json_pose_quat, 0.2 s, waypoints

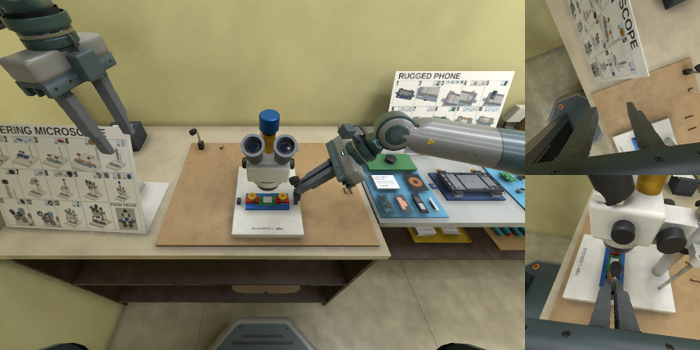R 492 -104 108, 0 67 -74, 100 0 0, 7. L 468 296 300, 0 0 -100, 98 -21 0, 53. Base. Head 0 48. Camera 134 0 559, 67 0 -74, 0 -100 0
{"right": {"position": [0.492, -0.104, 0.108], "rotation": [0.253, -0.660, -0.661, -0.252], "gripper": 0.007}, "left": {"position": [0.468, 0.296, 0.300], "rotation": [0.001, 0.778, 0.628, -0.001], "gripper": 0.053}, "base": [0.000, 0.000, 0.000], "head": [0.001, 0.835]}

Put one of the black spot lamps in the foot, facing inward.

{"right": {"position": [0.493, -0.104, 0.104], "rotation": [0.255, -0.657, -0.664, -0.250], "gripper": 0.000}, "head": [-0.002, 0.834]}
